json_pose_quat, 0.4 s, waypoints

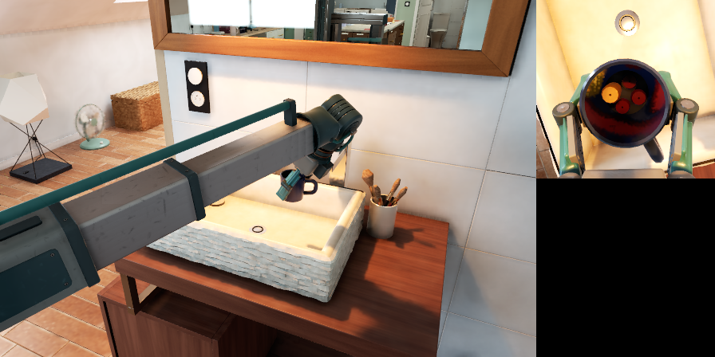R 830 -244 185, 12 48 -87, 97 -24 0, 56. Base. Camera 46 -544 626, 82 37 -44, 42 -91 0
{"arm": {"position": [0.830, -0.244, 0.185], "rotation": [0.158, -0.761, -0.596, -0.201], "gripper": 0.056}, "base": [0.000, 0.000, 0.000]}

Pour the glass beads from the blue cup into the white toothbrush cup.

{"arm": {"position": [0.898, -0.167, 0.186], "rotation": [0.049, -0.796, -0.581, -0.162], "gripper": 0.043}}
